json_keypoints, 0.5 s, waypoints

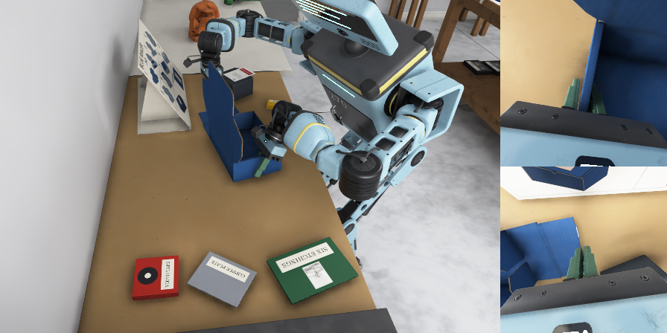R 465 -370 63, 5 6 -100, -11 -99 -6, 4. L 506 53 26, 48 2 -88, -13 -99 -10, 17. Base. Camera 992 829 841, -39 -65 -66, -87 49 3
{"right": {"points": [459.2, -376.6, 182.3, 466.2, -358.1, 63.4, 463.4, -382.0, 61.9]}, "left": {"points": [447.8, 50.5, 130.6, 503.3, 35.0, 23.7, 508.1, 71.2, 27.3]}, "base": [0.0, 0.0, 0.000]}

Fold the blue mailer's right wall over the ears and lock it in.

{"right": {"points": [463.8, -387.9, 174.4, 465.6, -370.2, 55.3, 463.3, -391.2, 54.0]}, "left": {"points": [447.3, 48.3, 118.8, 505.4, 34.6, 13.1, 509.7, 70.4, 17.1]}}
